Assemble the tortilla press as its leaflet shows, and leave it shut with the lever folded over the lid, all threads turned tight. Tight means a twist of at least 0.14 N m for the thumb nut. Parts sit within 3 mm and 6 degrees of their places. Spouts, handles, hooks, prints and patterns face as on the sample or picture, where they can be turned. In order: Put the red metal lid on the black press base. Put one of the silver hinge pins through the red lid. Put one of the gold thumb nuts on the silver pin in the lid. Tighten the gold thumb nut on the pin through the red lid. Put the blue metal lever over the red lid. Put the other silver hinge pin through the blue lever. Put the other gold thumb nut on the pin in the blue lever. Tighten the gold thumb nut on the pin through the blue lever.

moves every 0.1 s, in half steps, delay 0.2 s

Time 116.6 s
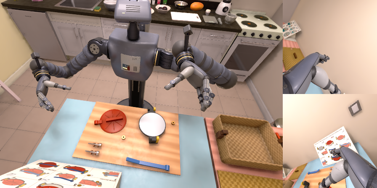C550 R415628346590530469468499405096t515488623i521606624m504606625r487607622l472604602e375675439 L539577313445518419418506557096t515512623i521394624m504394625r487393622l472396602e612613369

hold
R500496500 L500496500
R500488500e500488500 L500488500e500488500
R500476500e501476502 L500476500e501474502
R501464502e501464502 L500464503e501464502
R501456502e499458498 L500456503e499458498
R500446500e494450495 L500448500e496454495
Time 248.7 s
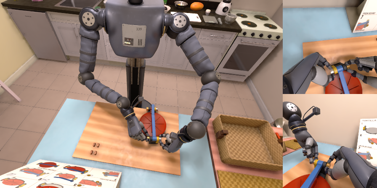C550 R519675319564573477499472404005t516533624i517561624m506544566r491541557l479540553e422650400 L537676317451568554501438578005t515468624i515439625m507457563r491459557l478459552e602622380

R497508487584500501500 L501498512421500502500r500498500
R499510488581500501500i501486495m500501499r500502499l500501499 L500498510423500501500
R498510491578498500500 L497500510426500502500
R498510494571498501500t500513496i500490497r500501500 L497500510431502502500t501487496i502513495
R500508500546498500500t500505499i500496499m500499500r500499500l500499500 L500500507456500501500t501496499i501505499r500501500
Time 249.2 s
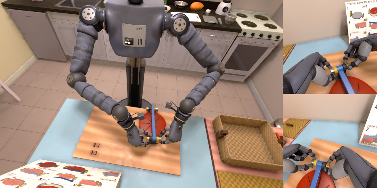C550 R519675317565569531498542409006t517532624i517561624m506545563r490542556l478541551e425631376 L537675318451587496501505600006t515468624i515438625m507455563r490457556l478458551e616625403

R501504504514498499500t500499500i501501500m500499501l500499501 L500500503486500501500t501501500i500499500
R498502507476500501500t500498500i501502500r500499500 L497498492524500499500t500502500i500498500
R499500508444500503500t500498500i501502500 L499498488557500499500t501502500e525430408
R500498510431500502500e432522530 L503500488572498498500t501501500
R500498513427500500500i500501500e441526535 L503500488574500498500e486458413
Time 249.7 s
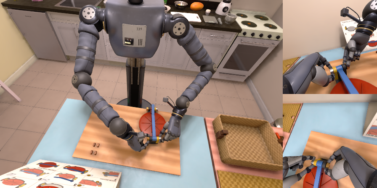C550 R519676317565559548498564423009t517530624i517563625m506544563r490542556l478541551e431628372 L536675318449582475502530595009t515470624i515436625m507455563r490458556l478458551e615632412

R501498514426500499500i500499500 L503500488574500498500e463486422
R503498513426498499500t498501500i498499501m500499511r500499510l501498508 L498502491576502500500t499501500i500503500m499502512r500502510l501503509
R504500512426498499500e502584594 L497504490576502500500t500496499m499502511r500502509l501503508
R503500510423500498500e531606630 L497504490574502498500t500489498i501509498m500501506r500501505l501501504
R499504508442502499500t500509498i500494498m500501501r500500501l501500501e539586616 L498502494557500499500t501482495i502515494m500500497r500499498l500499498
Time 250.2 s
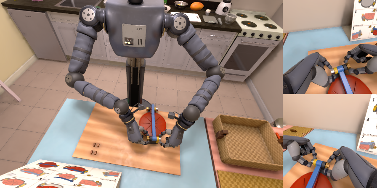C550 R518676318564577500499502400011t517528624i517564625m506544566r490541558l478540553e418637384 L537676317450580532501463593011t516472624i515436625m507456565r490459558l478459553e610623389

R498504507473502501500t501516495i502487495m500500497r500500497l501500498 L499500498527500499500t502481494i503517493m500500497r500500497
R502500499510500500500t501522493i503482493e491486479 L501500502489500499500t502482494i503518493m500500497r500500497l500500498
R501498492547500499500t501520494m500500497r500500497l501500497e467432404 L502496506452500499500m500500497r500500497l500499498
R499500488570500499500m500500497r500500497e470408382 L500494510430500501500i503517494m500500497l501499498
R497504490577500502500m500500497l501500497e490414399 L501494512423500501500m500500497r500499497l500499498
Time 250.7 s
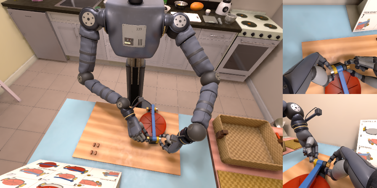C550 R519676318564572474499467406007t516531624i516562625m506544572r490540563l479539558e423651401 L537676317451564559501433574005t515468624i516439624m506457569r490459561l479460556e599621378

R497504490580500502500m500500497r500500497e512428420 L501496512423498501500
R498504491580500502500m500500497l500500498e530440437 L501498512424500503500t502482494m500500497r500499498l500500498
R497506492578500500500i502485495m500500497r500501497l500501498e545454450 L499500511426500502500
R497508492576500500500e560464459 L497500510427500503500m500499498r499499498l500499498e494566600
R499506496563498500500t501512497i501491497r500500499e562472470 L499502511438500502500t501489497i501511497m500499500r500500499l500500499e474574598
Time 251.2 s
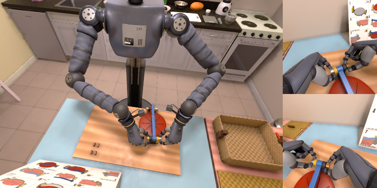C550 R519676318564572524498534406007t515531624i516561625m506544567r491540559l479539554e422631377 L537675318450587504501496600005t515468624i516439625m507457565r490458558l478459553e616623399

R500502500536498498500t500502500i500498500m500500501r500499501l500499501 L500502507464500500500t501498500i501502500m500500501r500500501l500500501
R500500503502500499500t500499500i500501500 L499500498497500500500t500502500i500499500
R499498506464500502500t500497500i500502500r500500501 L498498491536500500500t500503500i500499499r500500501
R498496507438500502500i500502500m500500501 L499500488563498500500
R499496508430500501500t500498500i500502500e434518528 L503502488573498497500i500499500e506436402
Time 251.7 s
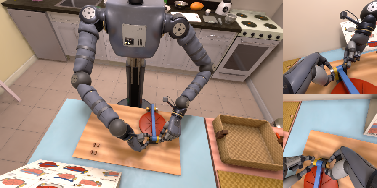C550 R519676317565556551499568427009t515529625i516563625m507544566r491540559l479539553e432626371 L537675318449581470502536593007t515469624i516437625m507456564r490458557l478459552e614634416

R500496510427500500500i500500499 L503502488573500497500e479472420
R501496512427500500500i500499500 L500500490573502500500e458494426
R503498510429500499500t499502500i499498501m500500507r499500507l500500506 L498500491573502500500t501500500i500501500m500500510r500502508l501502507
R504498509428498498500e506592596 L498502491573500500500t501495499i500503499m500500509
R502500509429500499500t500503500i499501500e534610630 L498506491572500498500t501488497i501510497m500500504r500500504l501501503
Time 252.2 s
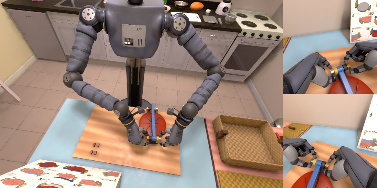C550 R518676318564577508498512401012t516527625i516564624m507544567r491540559l479539553e418633380 L537676317450583524501473596011t515472624i516436625m507456564r490458558l478459552e612623392

R496504505448502502500t500509498i500494498r500500501e540584611 L498502494552502498500t501482495i502516495m500500497r500500497l500500498
R496504501476502501500t501515496i502488496m500500497r500500497l501501498 L499500498523502500500t502482495i503515495r500500497
R498502494514502499500t501520494i503481494 L501500502484500499500t502483495i503516495m500500497r500500497l501500498
R500500490549502498500t501520493i503481493m500500497r500500497l501500497e474440414 L502496506450498501500t502483495i503517494m500500497r500500497l501499498
R499502488568500500500i502483494m500500497r500500497l500500498e473414389 L502494509433498501500m500500497l501499498
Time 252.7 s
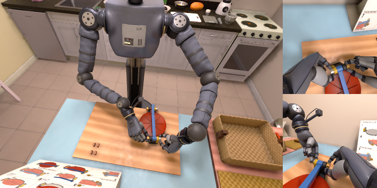C550 R519675319564571471500463407007t516531624i515563625m507544573r490540565l479539559e423652403 L537676317451561562502430571005t515468624i516439624m507457569r490460562l479461556e598621376

R496504488577500502500t502518494i502485495m500500497l500500498e493416402 L500496510426500502500m500500497r500500497l500500498
R496506488580500502500t502517495i502487496m500500497r500500497l500500498e513428422 L500496510423500501500t501482494m500500497l500500498
R497508490580500502500t501516495m500500497l501501498e531442436 L501498512423500501500
R497508490577500502500t501515495i502488496m500500497r500501497l501501498 L499500511426500502500m500499498r499499499l500499498
R497508492576500500500t501514496i502489497m500500497l500501498 L499502511427500503500
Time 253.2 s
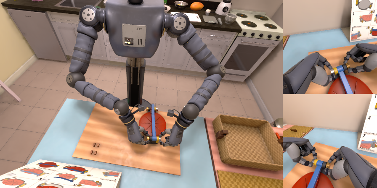C550 R519676318565575514498520402007t516531624i515561625m507544568r490540560l479539555e421634380 L537675317451585516501482598005t516468624i516439625m507457565r491460558l479460553e613623395

R496508495564498498500t500509498i501494498m500500499r500500499l500500499 L499502511438500502500t501489497i501510497
R499504498537498499500t500502500i500499500m500500501r500499501l500499501 L500502507466500501500t500498500i500502500m500501501r501501500l500501501
R500502503503500500500t500499500i499501500m500500502 L499502498498500501500t500501500i500499500
R498498507464500502500t500498500i499503500 L498500491534500499500t500503500i500498500
R498496507438500502500t500497500i499504500 L500500487562498498500e521430406
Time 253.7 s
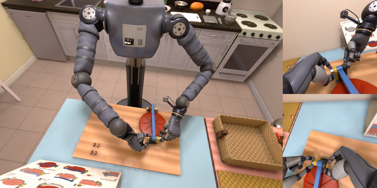C550 R519676317565555552499570428009t515529625i516562625m507544565r490540558l479540553e433626371 L537675318449580469502537593006t515468624i516438625m507456563r490459557l479459552e613635416

R499496508430500501500i500503500e436518529 L503502488573498497500i500499500e504438404
R500496510427500500500i500501500 L501502489576500497500t501499500e478470416
R501496512426500499500 L501500489577502499500e458492422
R503498510426500499500t499506499i500496500m499500508r500501507l500499506 L498500491576502500500t500498500i499500500m499500510r499500509l500501507
R503498510427500500500e510590598 L497502490573500500500t500491498i500507498m499500509r499499507l501501506
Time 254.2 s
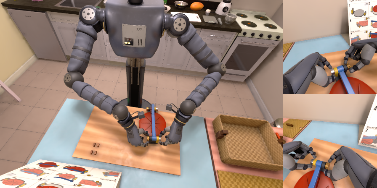C550 R518676318564575518498525403014t516526625i515566625m507544566r490540559l479540554e420631378 L537676317450586512500486599011t515472624i516436625m507457564r491460557l478460552e614623396

R502500509429500499500t500504499i500499500e536606629 L498506491570500499500t501485496i502514496m500499504r499499503l500500502
R498504504450502501500t501509498i501493498m500501500r499500500l501501500e538576602 L498502494548500501500t502480494i503517494m500500497r500500497l501499497
Rt501516495i502486495m500500497r500500497l501501497 Lr500500497
R500502493517502499500t501519494i503482494e486474463 L501498502482500499500i502517494m500500497r500500497l501499498
R500500490552500498500m500500497r500500497l501500497e468424399 L501496504449500499500m500500497r500500497l500499498
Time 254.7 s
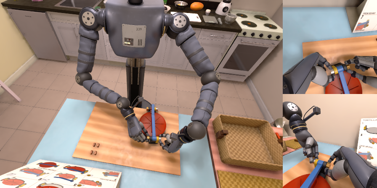C550 R519675319564571472499464407008t516530624i515564625m506544574r490540566l479539559e422651402 L537676317450562560501431572006t514469624i516439624m506457570r490460562l479461556e599622377

R497502487571500501500t502519494m500500497r500500497e475408385 L499494508432500500500m500500497r500499497l500500498
R496504488575500503500m500500497l500500498e497416404 L500496510426500502500m500500497l500500498
R496506488577500502500m500500497r500500497l500500498e514428423 L501496512426500502500
R496506488577500502500 L501498512426500502500i503516494m500499498r500499498l500499499
R497508490577500502500i502485495m500500497r500501497l500501498 L499500511427500503500
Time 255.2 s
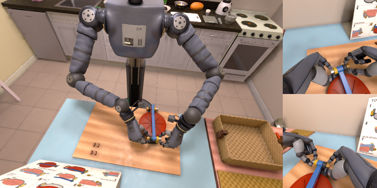C550 R519675318565576504498506400007t515531624i516561625m506544569r490540561l479539555e419636383 L537676317451583528501469595005t515469624i516440625m506457565r490459558l479460553e611622391

R497508490576500500500 L497500510427500503500
R498506494564498498500t500512496i501491497m500500499r500500499l500500499 L500502510438500502500t501489497i501510497
R500504500537498499500t500502500i500499500m500500501r500499501l500499501 L500502507464500500500t501498500i500502500r500500501
R498502504503500500500t500499500i500501500m500500502 L499500498497498500500t500501500i500499500
R498498507466500501500t501498500i500502500r500500501 L498500491536498500500t500503500i500498500m500500501
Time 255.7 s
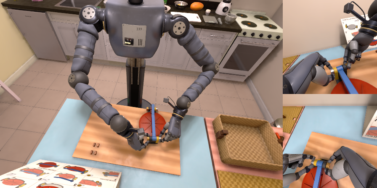C550 R519676317565557550499566425007t515530624i516561625m506544565r490541558l479540552e431625370 L537675318449582472502533594006t515468624i516439625m506456564r490458556l478459552e614633414

R498496507440500503500t500498500i500503500 L499500488563500500500
R499496506430500501500e435512524 L503500488573500497500e506434402
R500496510429500499500i500501500 L505502486573500497500e478472421
R501496512427500500500 L500502490573500500500e458496426
R504498512426500499500t499502500i499497501m500499507r499500507l500500506e486574574 L498502491573500500500t501497500i500501500m500500510r500501509l501502508
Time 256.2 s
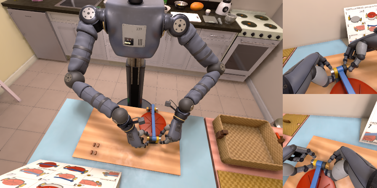C550 R518676317564571528498538408013t516527625i516565625m506544567r491540559l478539554e422627374 L537676317450587500501500600011t515472624i515437625m507456564r490458557l478459552e616623400

R504498509426500499500e510604608 L498502491576502500500t501491498i501507498m500500508r500501507l501502507
R500500507427500500500t500502500i499500500e535614634 L498504491573502500500t501484496i502514496m500500503r499500503l500501503
R496504505450502501500t500510498i501494498m500501501r500500501l501500501 L498502494550500499500t502480493i503518493m500500497r500500497l500500497
R494504502477502500500t501515496i502489496m500500497r500500497l501500497 L498500497522500499500t502481494r500500497l501500497
R498502497493502500500t501517495i503485495 Lm500500497r500500497l501499498
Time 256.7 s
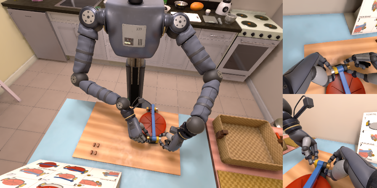C550 R519675318564573478500471404010t515528625i515563626m506543574r490540566l478539559e420648396 L537676317451567556502437577007t515470624i516439625m507456572r490459564l479461558e601622379

Rt501518495i503483495m500500497r500500497 L499500498502500499500m500500497r500500497l501499498
Rt500518494i502483494m500500497r500500497l501501498 Lm500500497l500500498
Ri502484494m500500497l501501498 Lm500500497r500499497l500500498
Rt500515496i501487496m500500497r500500497l500501498
Rt500513496i502489496m500500497r500501497l500500498 Lm500499498l500499499
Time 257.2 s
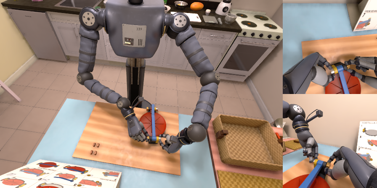C550 R519675319564571470499462408007t516531624i516562625m507544570r490540562l479540556e423652402 L537676317451561562501429570006t515469624i516439625m507456566r490459559l479460554e597621376

R499500498502500499500t500512497i501491497m500500497l500500498 L500500500497500500500
R501500494524500499500t500511497i501492497m500500497r500501498l500501498e483468452 L501498502476500501500m500499498r499499499l500499499
R501500492553500500500m500500497r500501498l500501498e466424397 L502496506447500500500
R498502491568500500500t501512497i502491498m500501498 L501494512433500501500
R497504490574500501500t502514496i502489497r500501499l500501499e495412405 L501494512428500502500
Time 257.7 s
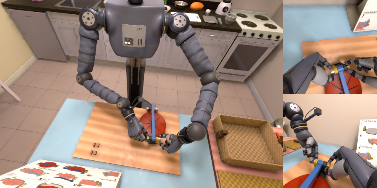C550 R519675318564572475498468405007t515530625i515562625m507544565r490541558l478541553e421649399 L537676317451566557501435576006t515469624i516440625m507455563r490458557l479459552e600621378

R497506490577500502500t502516495i502487496m500501499r500501499 L501496512426500502500
R498506491577498502500t501515496i501488497 L501498512426500502500
R497508492576498500500t500514496i501490497r499501499 L500500513427500503500
R498508494576500500500t500513496 L499500511427500503500
R499508496564500501500t500508498i501495498 L499502511438500502500t501489497i501511497
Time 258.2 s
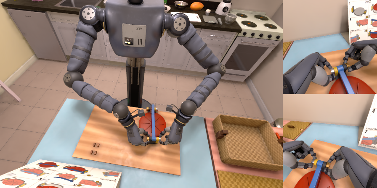C550 R519676317565572524498534406008t516530625i516562625m507545563r490542556l478542551e421629375 L537675317451587504501496600006t515468624i516439625m507455562r490458556l478459551e615624399

R500504500536498500500t500502500i500499500r501500500 L500502507466500501500t500498500i500502500
R499502506503498500500t501499500i500502500 L500500500498498501500t500501500i500499500
R499500508466500501500t501498500i500503500 L498498491534498499500t501503500i501499499
R499498508438500502500t501497500i500503500 L499500488562500498500e521430403
R497496510428500502500i500503500e434514526 L503502488572500498500t501501500
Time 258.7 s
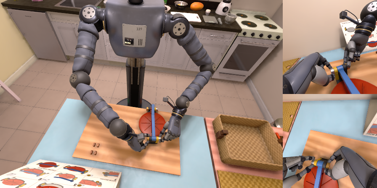C550 R519676317565556551499568427010t516529625i516563625m507545563r490543556l478542551e432624370 L537675318449581471502535594008t515469624i515437625m507455562r490458556l478459551e614634415

R500494510429500499500t500498500e448522530 L501502489572500498500e481468419
R501496512432500500500 L501500489572500498500e460494428
R501498512430500501500t498506499i499497500m499499512r499498510l501497509e484570568 L498502491573502500500t499500500i499501501m499501512r500502510l501502508
R503498510429500499500e507600601 L497502490573502500500
R500500507428500498500e530616631 L497506492572502498500i499502501
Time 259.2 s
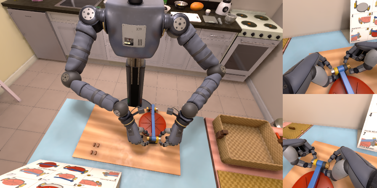C550 R518676318564576509498513401015t517526625i516566625m507545563r491543556l478542551e417630378 L537676317451584523501474597011t516472624i516437624m507455562r490458556l478459551e612623393

R496504505444502500500 L496502495554500499500t500496499i500502499r500500502l500500502
R494506502472502504500t501509498i501492498m500500499r500500499l500500499e523542560 L499500498524500499500t501489498i501508497m500500499r500500498l500500499
R499502496510502500500t502516495i503485495m500500497r500500497l501500497e497486482 L502500503487500500500t502482495i503515494m500500497r500500497l500500497
R501500492546502497500t502519494i503483494e469430408 L502498506454500500500t502480494i503518494r500500497l501500497
R497502490566500500500t502520493i503482494m500500497r500500497l501501497 L502496509434500500500m500500497r500500497l501499497
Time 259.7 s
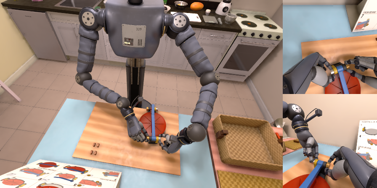C550 R518675319564571470499463407008t515531624i515564625m506544574r490541565l479539560e422651402 L536676317451561562502430571007t515470624i515438625m506456574r490460566l479461559e597621376

R496504488574500501500i502483494m500500497r500500497e490408399 L501498512427498500500m500500497r500500497
R497504490577500502500m500500497l500500498e506412412 L501498512427498503500m500500497r500500497l500500498
R497504490574500501500m500500497r500501497l500500498e522426430 L501500512427500503500i503516494m500500497r500500497l500500498
R497506490574500501500e538448448 L501502512428500502500t501483494i503515494m500500497l500500498
R497508490576498500500t501519494m500500497r500501497l500501498 L499504511427500503500i502514495m500500497r500499497l500499498
